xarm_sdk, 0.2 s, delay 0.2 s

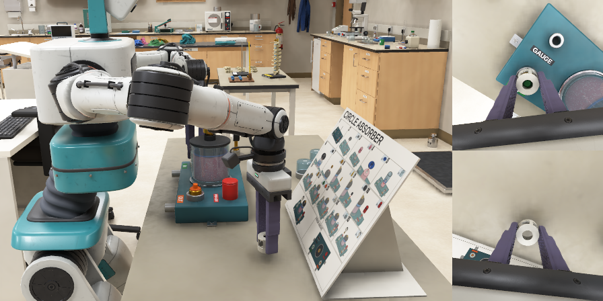R 412 -304 35, 0 0 -100, -16 99 0, 40. L 304 190 77, 0 0 -100, 64 -77 0, 40. Base. Camera 214 -1178 506, 12 95 -29, 99 -13 -1
right.set_servo_cartesian([412.3, -304.2, 35.0, 180.0, 0.1, -170.6])
right.set_gripper_position(263)
left.set_servo_cartesian([303.8, 189.6, 77.3, -179.9, 0.2, 39.7])
left.set_gripper_position(263)
base.move(0.0, 0.0, 0.0)

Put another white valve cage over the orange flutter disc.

right.set_servo_cartesian([368.6, -221.0, 79.9, 180.1, -2.8, -170.5])
right.set_gripper_position(212)
left.set_servo_cartesian([303.2, 190.1, 77.4, -179.8, 0.1, 39.7])
left.set_gripper_position(214)
base.move(-0.1, 0.0, 0.0)
